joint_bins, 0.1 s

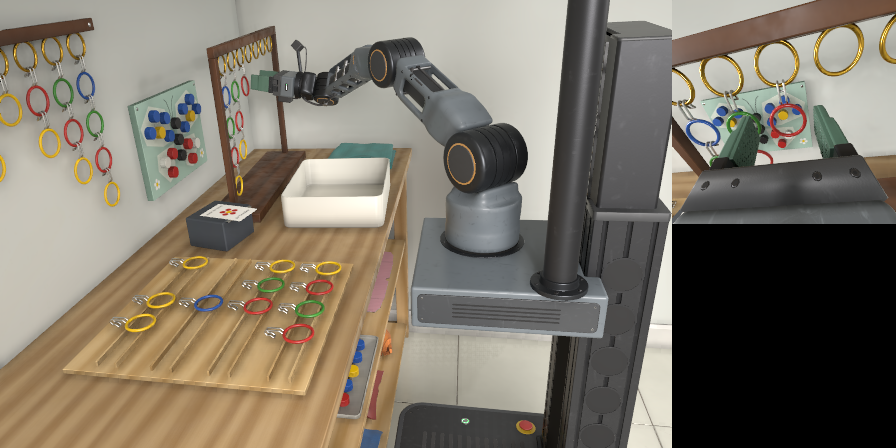R joints 49 56 57 117 59 -123, 642 -448 332, 99 4 16, 4 -100 -2, 67. Torso joints 469. Base. Camera 96 1028 580, 22 -89 -40, -98 -21 -7

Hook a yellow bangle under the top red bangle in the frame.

132 111 154 122 131 125 183 128 128 128 128
